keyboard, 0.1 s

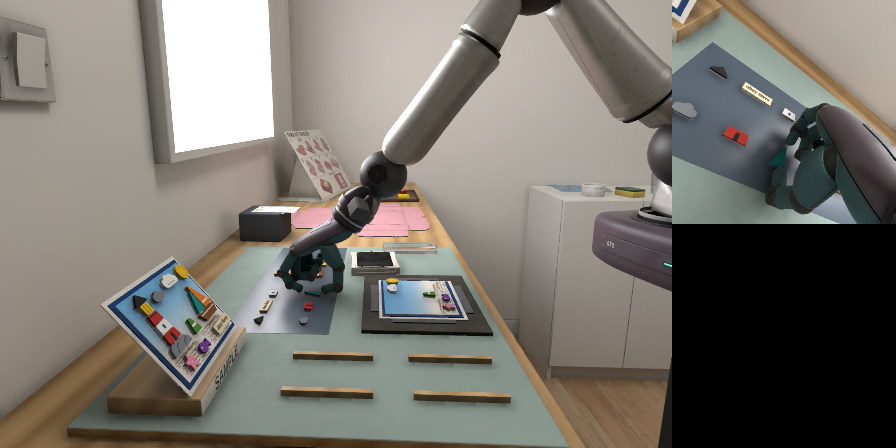R -45 290 753, -3 100 0, -99 -3 16, 18, tips 17 24 107, 17 70 108, 6 43 74, -10 40 66, -21 39 60. Base. Camera 1123, 0 22 98, 100 2 0

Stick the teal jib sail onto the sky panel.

> x4 thumb 0 4 0 index 1 -5 -1
